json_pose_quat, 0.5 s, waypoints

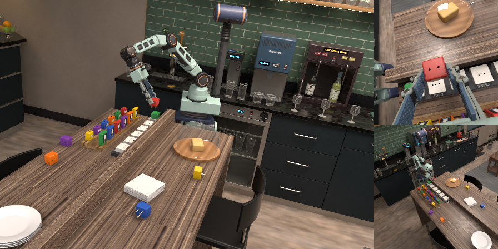R 502 -258 199, 12 55 -83, 97 -22 -1, 47. Base. Camera 2340 -57 842, -92 0 -39, -5 99 12
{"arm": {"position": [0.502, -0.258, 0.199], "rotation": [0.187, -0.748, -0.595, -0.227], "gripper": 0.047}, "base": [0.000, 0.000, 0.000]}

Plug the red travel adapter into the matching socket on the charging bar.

{"arm": {"position": [0.552, -0.291, 0.127], "rotation": [0.183, -0.750, -0.593, -0.230], "gripper": 0.038}}
